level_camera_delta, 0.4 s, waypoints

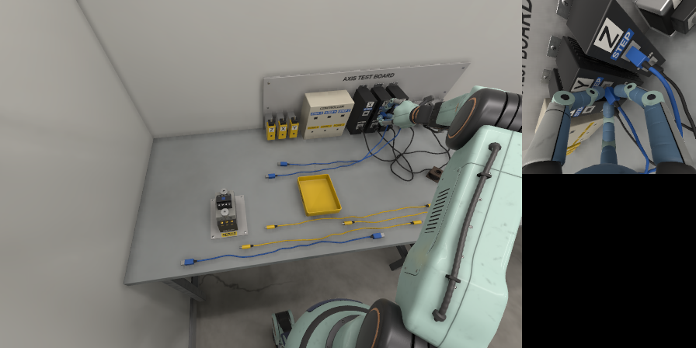R 497 565 709, -18 60 78, 13 80 -58, 19, tips 0 -16 145, 16 8 146, -16 9 146. Base. Head -8 54. Camera 1542, 0 81 59, 100 0 0

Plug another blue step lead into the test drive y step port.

R503509478541509509503t500497501i501501500m499501500 B500500500
